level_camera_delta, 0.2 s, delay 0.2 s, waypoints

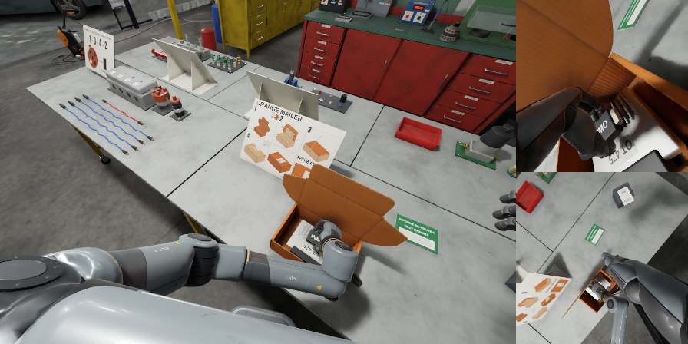R 356 237 198, -61 56 56, 54 81 -22, 28, tips 57 103 74, 33 143 96, 6 153 101, -22 144 97. L 221 708 254, -28 94 20, -58 0 -81, 45, tips 17 -14 124, 26 -75 125, 6 -76 125, -15 -71 121. Base. Camera 765, 0 78 62, 100 0 0

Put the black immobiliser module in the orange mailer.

R501500500500500500499t500500500i500500500m500499500r500499501 L500500501500500500520t500507500i501484500m500488500r498485500 B500500500
